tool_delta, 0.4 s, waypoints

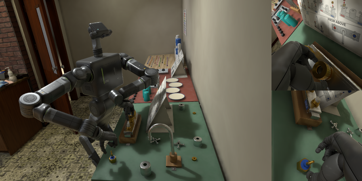R -216 661 850, 0 100 0, 72 0 70, 31, tips 15 15 124, 15 78 125, 6 43 74, -10 40 66, -21 39 60. L -108 638 1145, 0 100 0, -48 0 -88, 31, tips 15 -15 124, 15 -78 125, 6 -44 74, -10 -40 66, -21 -40 59. Base. Camera 747, -4 36 93, 99 11 0

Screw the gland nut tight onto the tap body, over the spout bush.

R500500500500500500501t500500500i499500500m500500500r500500500l500500500 L501501500500500399501t500500500i500500500m500500499r500500499l500501501 B500500500
